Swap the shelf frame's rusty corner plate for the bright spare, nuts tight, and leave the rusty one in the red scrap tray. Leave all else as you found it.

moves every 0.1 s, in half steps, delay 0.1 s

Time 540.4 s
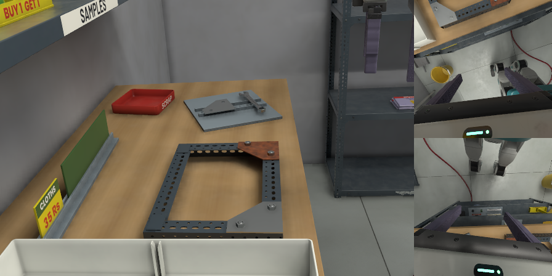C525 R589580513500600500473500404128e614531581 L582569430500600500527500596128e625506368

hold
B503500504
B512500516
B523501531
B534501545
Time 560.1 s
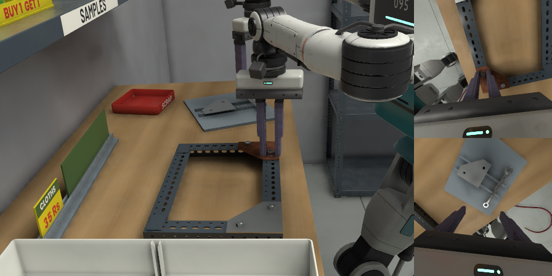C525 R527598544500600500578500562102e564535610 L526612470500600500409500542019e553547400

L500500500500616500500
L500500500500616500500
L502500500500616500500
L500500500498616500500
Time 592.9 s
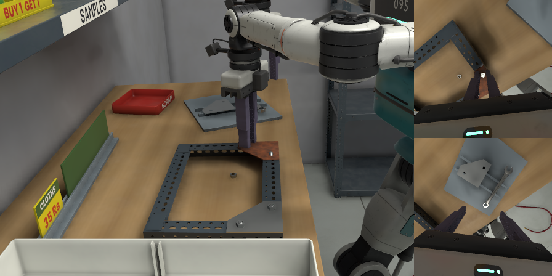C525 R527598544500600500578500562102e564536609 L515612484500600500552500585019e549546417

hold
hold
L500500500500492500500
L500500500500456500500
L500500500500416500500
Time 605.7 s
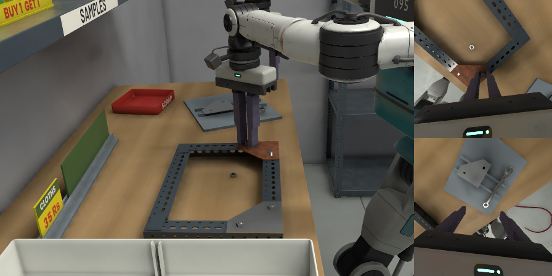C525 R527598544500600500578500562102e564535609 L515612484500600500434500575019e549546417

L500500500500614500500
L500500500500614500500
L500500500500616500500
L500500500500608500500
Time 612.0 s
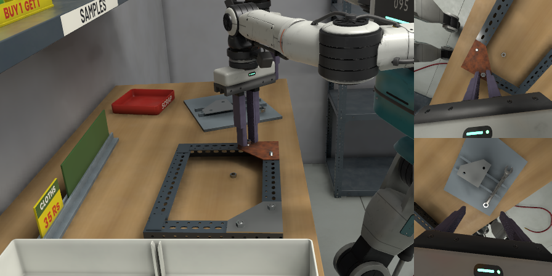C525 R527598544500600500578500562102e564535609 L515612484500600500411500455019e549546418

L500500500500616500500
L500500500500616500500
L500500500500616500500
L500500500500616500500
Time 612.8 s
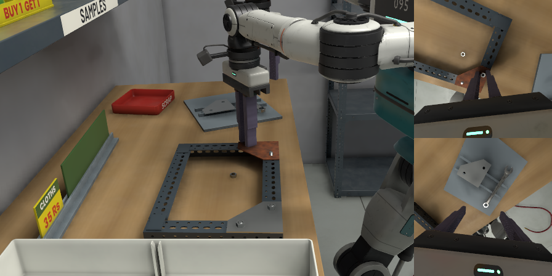C525 R527598544500600500578500562102e564535609 L515612484500600500471500596019e549546417

L500500500500614500500
L500500502500606500500
L500500500500568500500
hold
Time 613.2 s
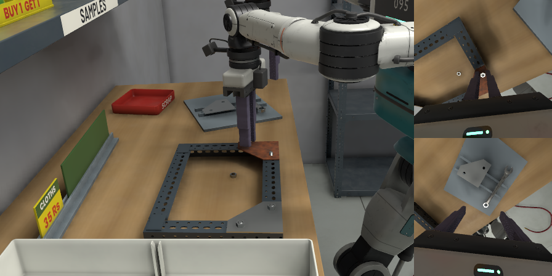C525 R527598544500600500578500562102e564535609 L515612484500600500549500587019e549545417

L500500500500504500500
hold
hold
L500500500500498500481
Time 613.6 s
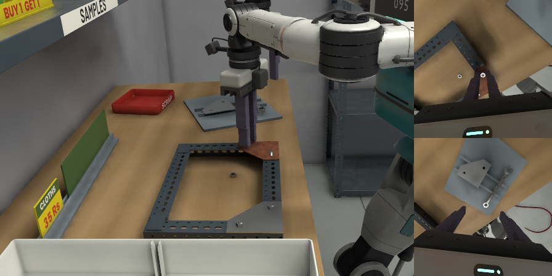C525 R527598544500600500578500562102e564535609 L515612484500600500553500585019e549545417

hold
hold
hold
hold
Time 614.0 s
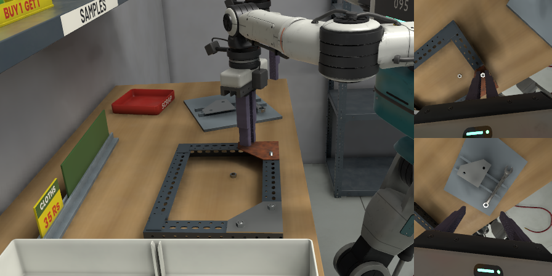C525 R527598544500600500578500562102e564535609 L515612484500600500552500585012e549545417

hold
L500500500500494500500
L500500500500458500500
L500500500500418500500
L500500500500400500500
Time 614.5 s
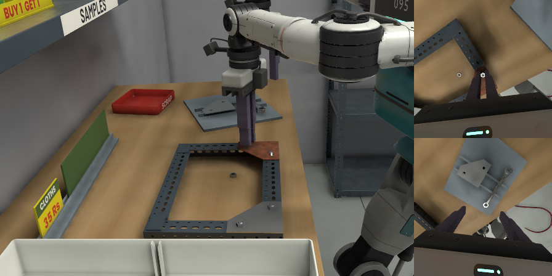C525 R527598544500600500578500562102e564535609 L515612484500600500540500591012e549545417

L500500500500396500500
L500500500500396500500
L500500500500398500500
L500500500500398500500e500508502
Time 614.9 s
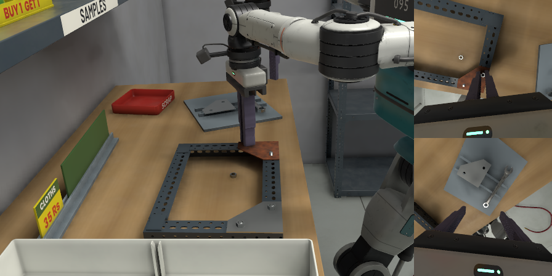C525 R527598544500600500578500562102e564535609 L515612484500600500465500594012e549545417

L500500500500396500500
L500500500500396500500
L500500500500396500500
L500500500498396500500
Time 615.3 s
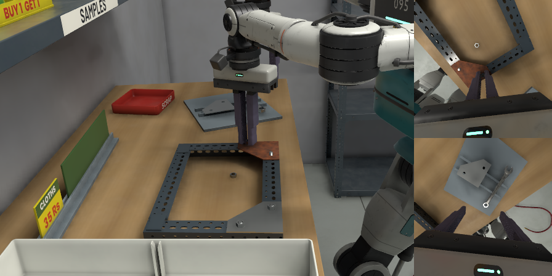C525 R527598544500600500578500562102e564536609 L515612484500600500410500543012e549546417

L500500500498396500500
L500500500500396500500
L500500500500396502500
L500500500500398502500
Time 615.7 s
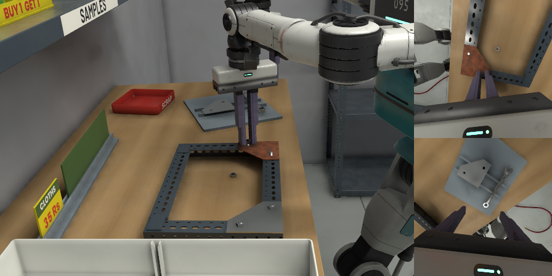C525 R527598544500600500578500562102e564536609 L515612484500600500406500466012e549546417

L500500500500398500500
L500500500500396500500
L500500500500396500500
L500500500500396500500
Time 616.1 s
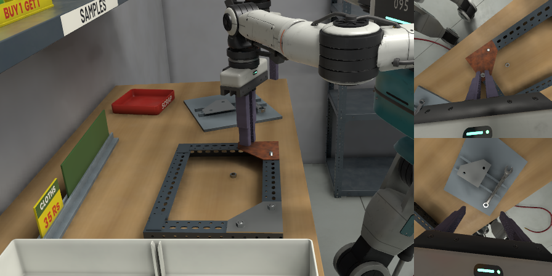C525 R527598544500600500578500562102e564536609 L515612484500600500457500410012e549547417

L500500500500396500500
L500500500500396500500
L500498500500396500500
L500498500500398500500
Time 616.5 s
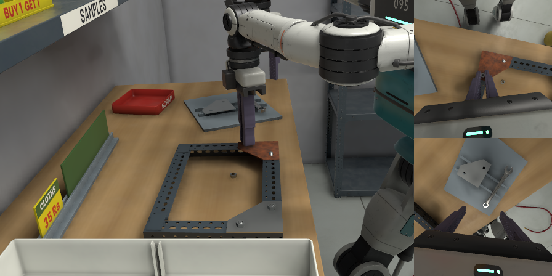C525 R527598544500600500578500562102e564536609 L515612484500600500533500406012e549547417

L500496500500398500500
L500496500500396500500
L500494500500400500500
L500494500498424500500
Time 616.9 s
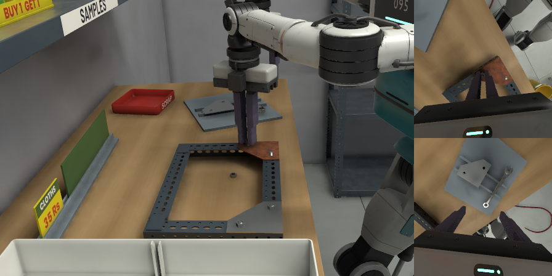C525 R527598544500600500578500562102e564536609 L515611484500600501590500456012e549547417

L500494500498450500500
L502492502500462500500e500502502
L500490500500466500500e500502500
L500494498500478500500e500502500
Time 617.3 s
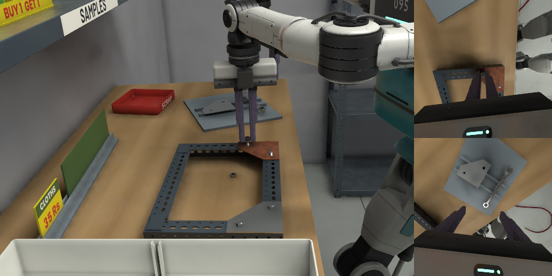C525 R527598544500600500578500562102e564536609 L515609484500600500600500503012e549547417

L500498500
hold
hold
hold
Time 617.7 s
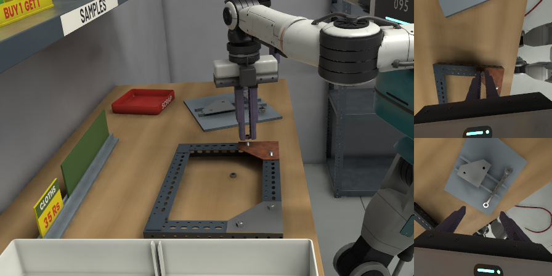C525 R527598544500600500578500562102e564536609 L515609484500600500600500510012e549547417

R498502478496500498497 L500486500
R497504451492500495497 L497472494500504500500
R494506423491500493500e450478462 L484474460500518500500
R493508401489500491500 L472486423500532500500
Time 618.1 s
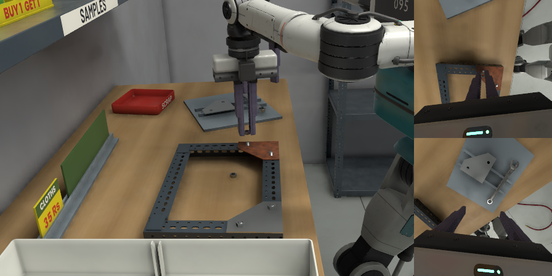C525 R527598537503600497578500562102e560535607 L514605483500600500600500507012e549545417

R494508391487500491500 L464496402500540500500
R493508393485500490500 L461502397500544500500
R493508395485500490500 L461504397500544500500
R493510393485500490500 L461504395498544500500
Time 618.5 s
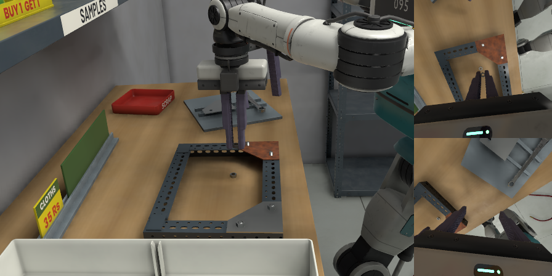C525 R526600514511599488578499562099e546531594 L507604461500600501597500476012e552544404

R492508390485498490500e451500430 L461504395498544500500
R493508393485500490500 L463504397500546500500
R493510397485500490500 L463504397500546500500
R492516405487500493500 L462504399500542500500
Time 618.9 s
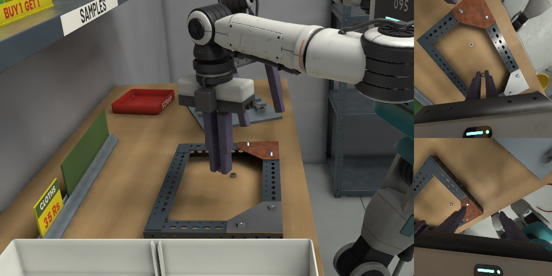C525 R525602490519596478578499563099e535532578 L499605438500600501584500445012e556545392

R494522439490500495500 L469504418498534500500
R499524476 L478504443498526502500
R500516498 L489500471498516502500
hold
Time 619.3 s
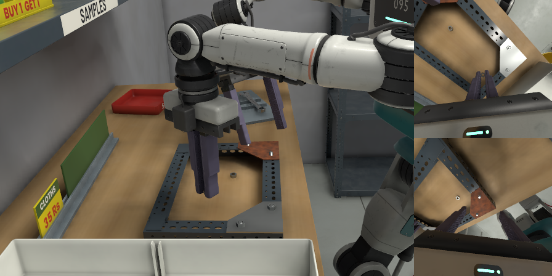C525 R524607479522594474578499563099e530536569 L493606423500600500569500427012e559545388

hold
hold
hold
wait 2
R498518500
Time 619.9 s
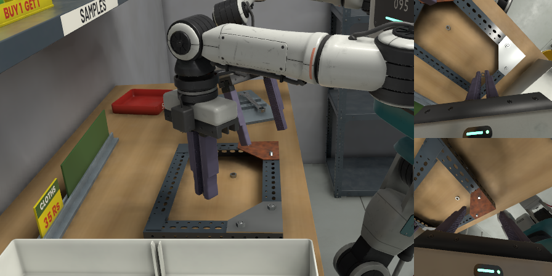C525 R524607479522594473578500563099e531536569 L493606422500600500568500427012e559545387

R498534500
R500536500500502500500
R500524500
R500512500
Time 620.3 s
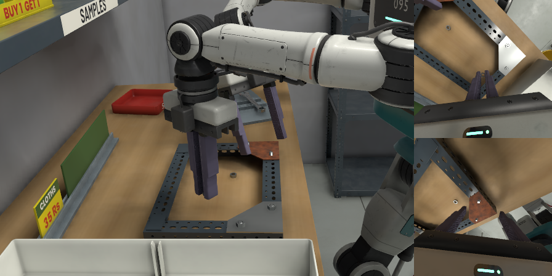C525 R524613479522594473578500562099e530538569 L493606422500600500568500427012e559545387

hold
hold
R500500500
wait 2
R500500500500500500460
R500500500500500500460
R500500500500500500460
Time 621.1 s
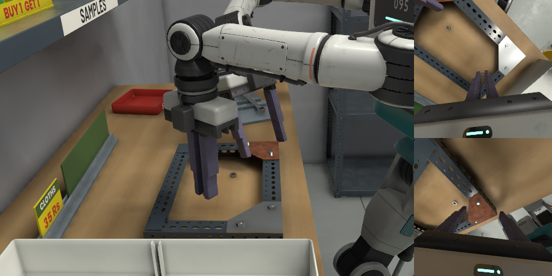C525 R524614479522594473578500562099e530539569 L493606422500600500568500427012e559545387

R500500500500500500460
R498500498500500500490
R498500498500500500490
R498498498500500500490
R498494500
R498482500
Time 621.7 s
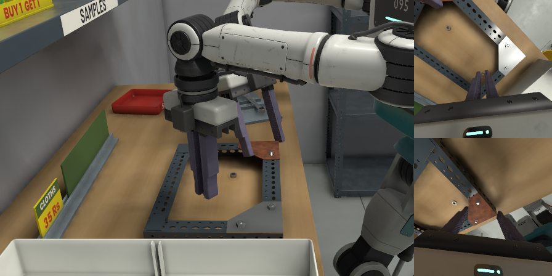C525 R524614479522594474578499562086e530539569 L493606422500600500568500427012e559545387

R498468502
R486468523500512502500
R460478556502530502500
R439488580504542502500
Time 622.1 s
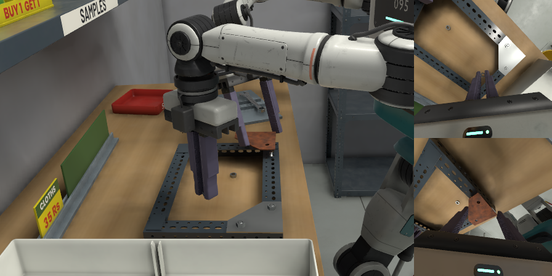C525 R521608483519594472582500557086e531537571 L493606422500600500568500427012e559545387

R432496589504548502500
R430498589502550504500
R432496589500548504500e542498561
R432496591498548502500e542498555
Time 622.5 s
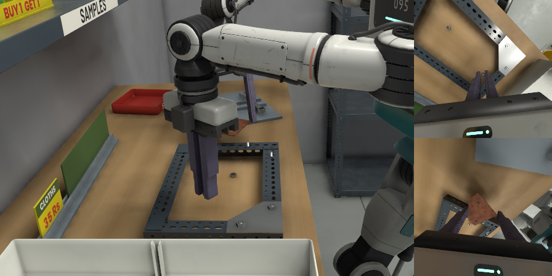C525 R506607502506595469597502524086e539536586 L493606422500600500568500427012e559545387

R432498591496548502500e541502549
R430498591494548501500
R432496591494548501500
R432496589492548501500
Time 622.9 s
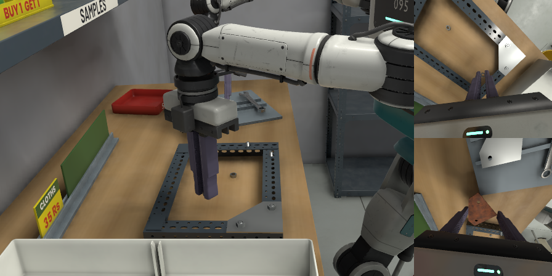C525 R489606524492593465598502483086e550537599 L493606422500600500568500427012e559545387

R432498589492548501500
R432500591492548501500
R430502591494548501500
R432504593498548502500
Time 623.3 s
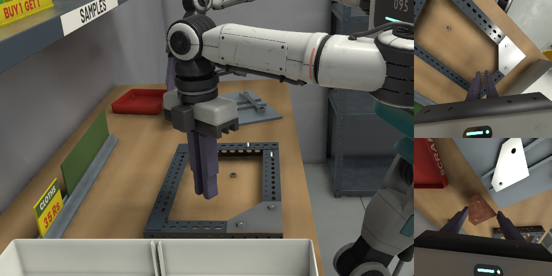C525 R475606541480591464588501452086e554539603 L493606422500600500568500427012e559545387

R434506593500548502500
R434508591500546502500e500496498
R434508591500546504500
R434506591499546506500
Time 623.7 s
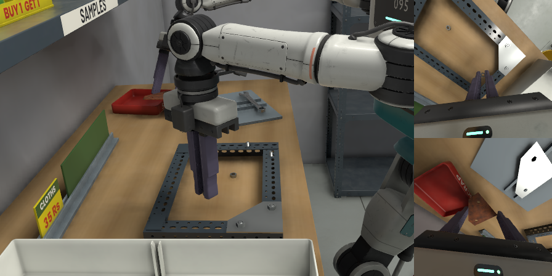C525 R460608561468590472566500425086e554540603 L493606422500600500568500427012e559545387

R436510592497546506500
R441508580495542508500
R455506562497532506500
R472500537500520504500
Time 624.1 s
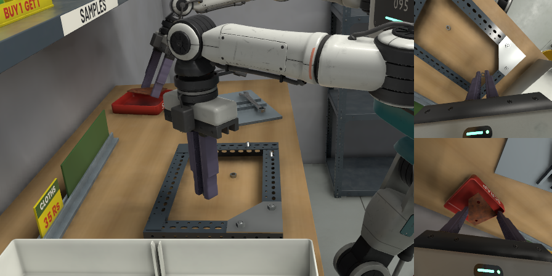C525 R447610580456588482538500408086e551541601 L493606422500600500568500427012e559545387

R488500515
hold
hold
hold
hold
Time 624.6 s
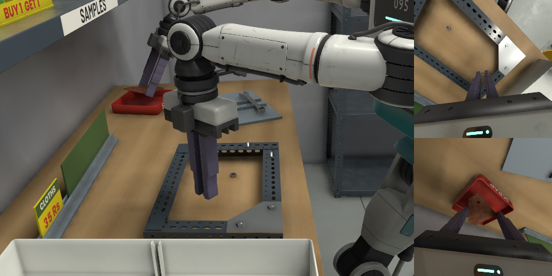C525 R445610583455588484533500405086e550542600 L493606422500600500568500427012e559545387

hold
R500498500500500502500
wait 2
R502514500500500498500
R502528500500500496500
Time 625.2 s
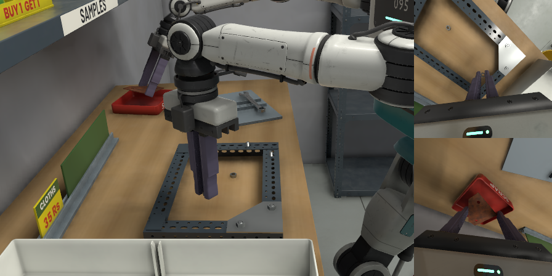C525 R445610583454587484533500405086e550542600 L493606422500600500568500427012e559545387

R500538498500500496500
R500540498502500496500
R500530500
R500516502
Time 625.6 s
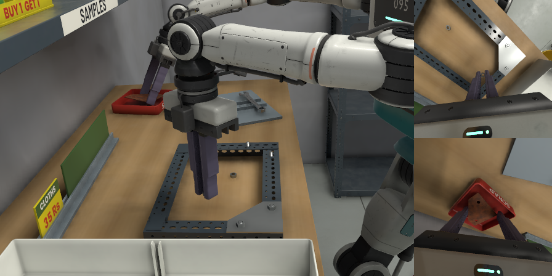C525 R445618583457589485533500405086e548545598 L493606422500600500568500427012e559545387

hold
hold
hold
R500500500500500498516
hold
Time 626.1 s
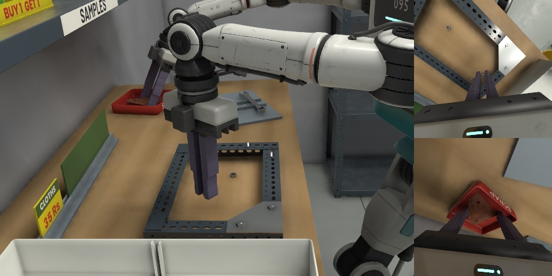C525 R445619583457589485533500405086e548545598 L493606422500600500568500427012e559545387

hold
hold
hold
hold
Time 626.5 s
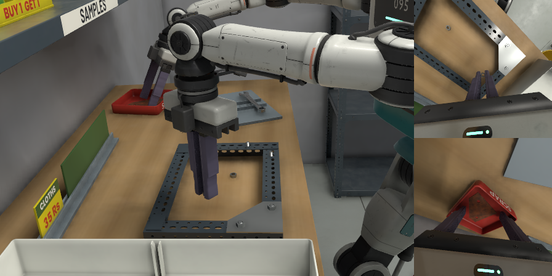C525 R445619583457589485533500405102e547545597 L493606422500600500568500427012e559545387

R500490500500500502500
R500474500498500504500
R506458497502494502500
R517450494510482501500
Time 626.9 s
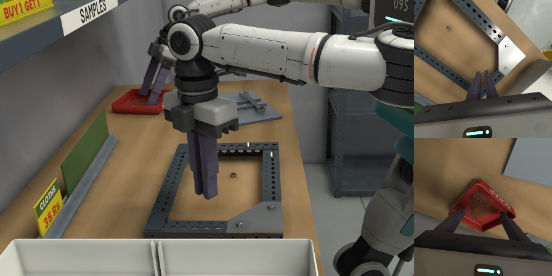C525 R445616583456588485533500406102e548544598 L493606422500600500568500427012e559545387

R531456489516470500500
R544470485523458494500
R550482483527448491500e511480507
R552486481527444491500e511480507
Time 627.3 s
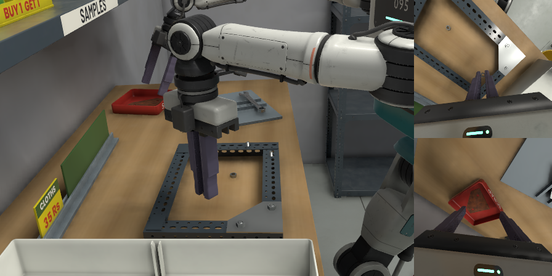C525 R452607580461591487556512418102e552540602 L493606422500600500568500427012e559545387

R552488481525442491500
R552490481525440491500
R550494481523436492500
R548498481523432494500
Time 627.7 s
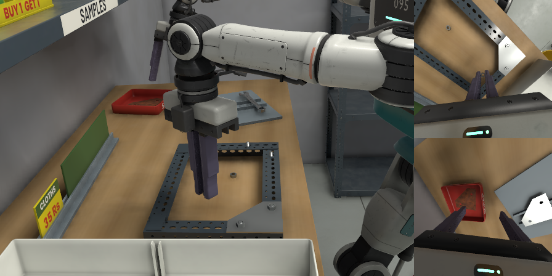C525 R464605577472596491587521455102e555537603 L493606422500600500568500427012e559545387

R548500483521430494500
R548502483521428494500
R548506483519424494500
R548508483517422494500
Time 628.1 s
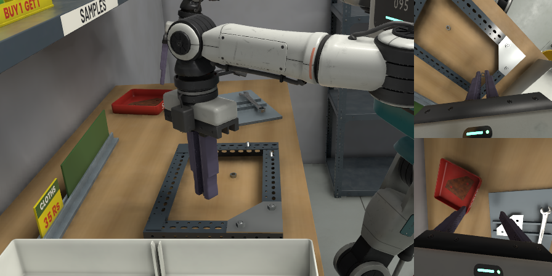C525 R476605572481598493596520517102e558537606 L493606422500600500568500427012e559545387

R546508483517422496500e511498507
R546508483515422496500e513494507
R548506483513422493500
R548506483513422493500
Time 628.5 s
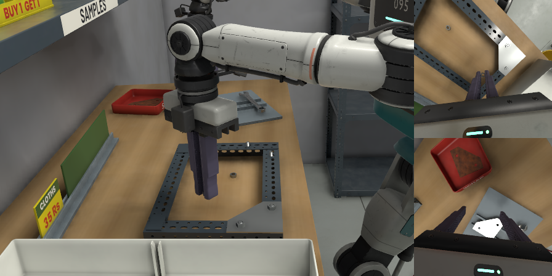C525 R485607569487599495575513565102e560537607 L493606422500600500568500427012e559545387

R546508481511420493500
R546508483509420493500
R546506483509422493500
R546506483507422491500
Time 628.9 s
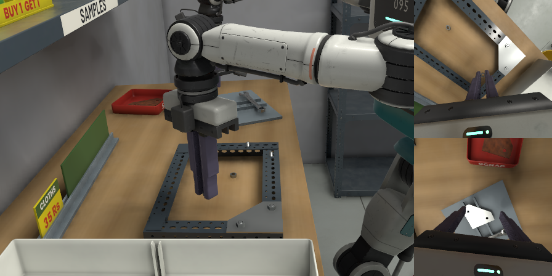C525 R495608566494600498525504597102e562538609 L493606422500600500568500427012e559545387

R542506484505428490500
R534506487503442492500
R523504492500462496500e506492503
R511502495500484498500e502492500
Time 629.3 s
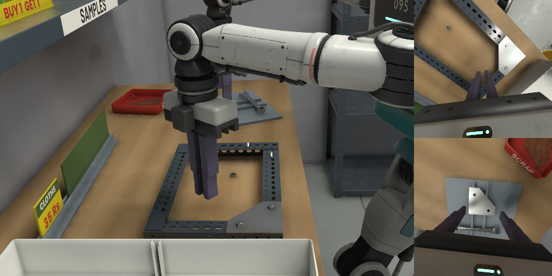C525 R504609563500600500477500597102e563539609 L493606422500600500568500427012e559545387

hold
R500500500
hold
hold
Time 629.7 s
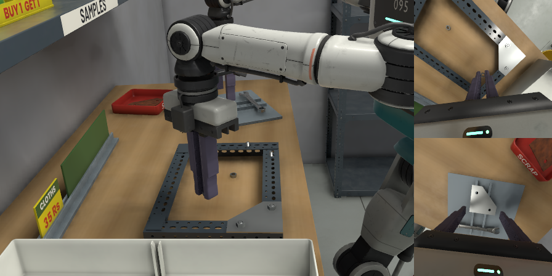C525 R504609562500600500473500596102e563538609 L493606422500600500568500427012e559545387

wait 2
R502524500
R502544500
R502542500
R500526500
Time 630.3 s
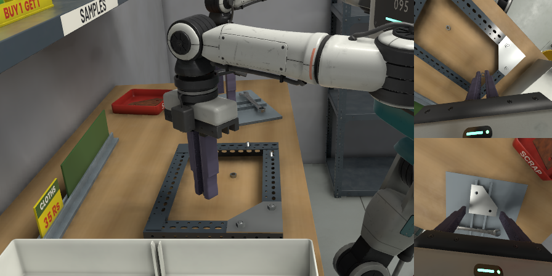C525 R505614562500600500473500596102e563539609 L493606422500600500568500427012e559545387

R500514500
hold
hold
hold
